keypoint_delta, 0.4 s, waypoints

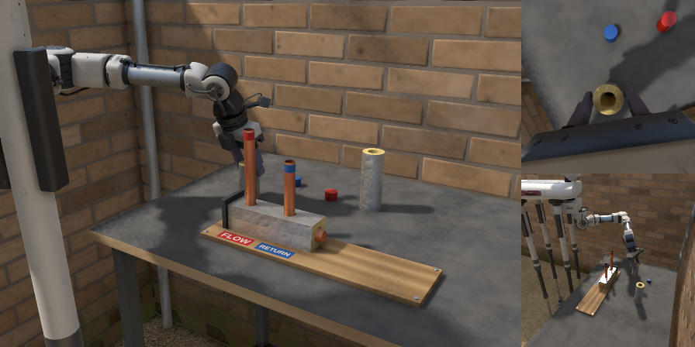R -31 408 1139, 26 94 24, 69 -1 -72, 54. Base. Camera 483, -1 35 94, 100 2 0

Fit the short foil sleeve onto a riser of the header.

R500520500500500500500500500 B500500500
